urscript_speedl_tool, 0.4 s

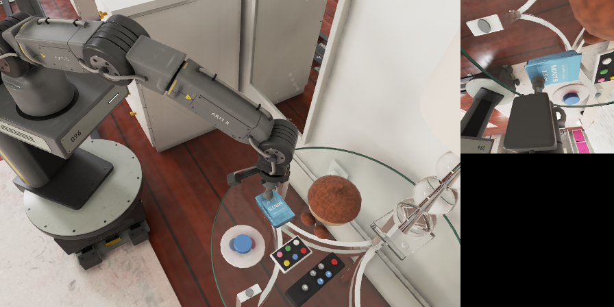R 100 707 433, 0 100 0, 50 0 -87, 0. Base. Camera 741, 1 78 62, 100 -1 0

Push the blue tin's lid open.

speedl(in_tool([0.000, 0.001, 0.024, 0.00, 0.00, 0.00]), a=5)
rq_move(255)
set_base([0.000, 0.000, 0.000])
